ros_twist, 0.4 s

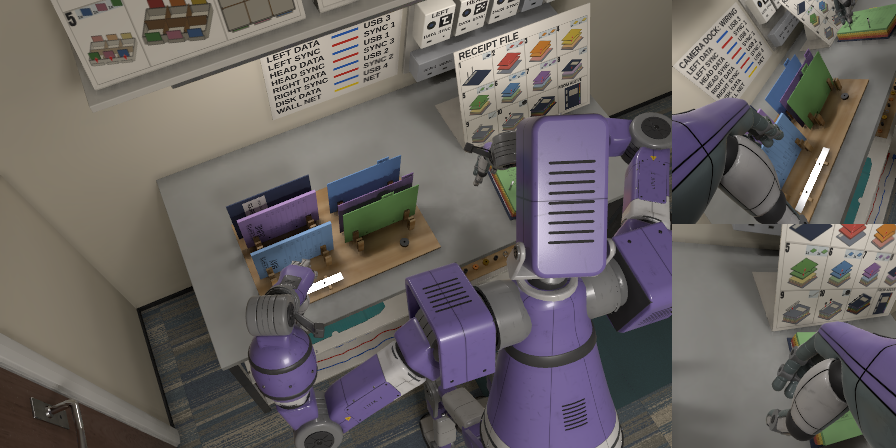R 475 -92 156, -12 26 -96, 78 -57 -25, 20, tips 15 29 124, 23 64 125, 6 64 125, -10 40 66. L 240 420 301, 0 0 -100, -86 51 0, 96, tips 15 12 123, 21 -106 124, 4 -106 125, -13 -107 122. Base. Camera -190 443 1432, 45 -11 -89, -30 -95 -4

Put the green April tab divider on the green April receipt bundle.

right_twist: {linear: {x: 0.020, y: 0.227, z: 0.063}, angular: {x: -0.19, y: -0.24, z: 0.76}}
right_gripper: {position: 0.019}
right_thumb: {thumb_x: 0.000, thumb_y: 0.000, thumb_z: 0.000}
right_index: {index_x: 0.000, index_y: 0.000, index_z: 0.000}
right_middle: {middle_x: 0.000, middle_y: 0.000, middle_z: 0.000}
right_ring: {ring_x: 0.000, ring_y: 0.000, ring_z: 0.000}
left_twist: {linear: {x: 0.000, y: 0.000, z: 0.000}, angular: {x: 0.00, y: 0.00, z: 0.00}}
left_gripper: {position: 0.096}
left_thumb: {thumb_x: 0.000, thumb_y: 0.000, thumb_z: 0.000}
left_index: {index_x: 0.000, index_y: 0.000, index_z: 0.000}
left_middle: {middle_x: 0.000, middle_y: 0.000, middle_z: 0.000}
left_ring: {ring_x: 0.000, ring_y: 0.000, ring_z: 0.000}
cmd_vel: {linear: {x: 0.000, y: 0.000}, angular: {z: 0.000}}
